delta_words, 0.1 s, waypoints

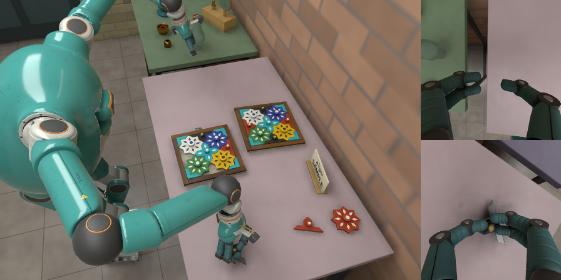R 81 883 320, 16 94 -30, -65 -13 -75, 7, tips 0 -14 129, 12 7 128, -12 13 130. L -65 777 1120, 28 94 19, 24 12 -96, 30, tips 0 24 129, 12 -23 131, -12 -23 130. Camera 1742, 1 77 63, 100 -1 0

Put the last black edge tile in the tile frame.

R left 8 up 23 away 40 ccw 6 close 7t500504498i500501500m500495498 L right 0 tipaway 0 close 1i500501500m500500500
